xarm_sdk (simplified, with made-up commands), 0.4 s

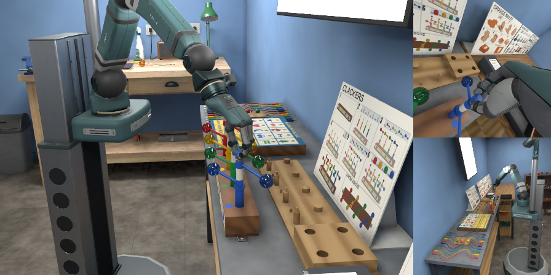R 549 -393 198, 6 3 -100, 70 -71 2, 11, tips 15 31 124, 23 57 125, 7 57 126. Base. Camera 657 -1295 541, -19 93 -32, 98 19 -2
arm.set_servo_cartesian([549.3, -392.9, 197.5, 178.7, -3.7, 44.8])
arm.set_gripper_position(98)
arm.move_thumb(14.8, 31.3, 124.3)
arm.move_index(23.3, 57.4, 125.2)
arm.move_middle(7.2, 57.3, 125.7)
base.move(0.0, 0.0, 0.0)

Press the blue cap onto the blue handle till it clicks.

arm.set_servo_cartesian([549.3, -392.3, 186.6, 178.6, -3.7, 44.8])
arm.set_gripper_position(0)
arm.move_thumb(17.4, 57.2, 114.3)
arm.move_index(20.9, 44.7, 120.2)
arm.move_middle(5.5, 45.0, 118.9)
base.move(-0.2, 0.0, 0.0)
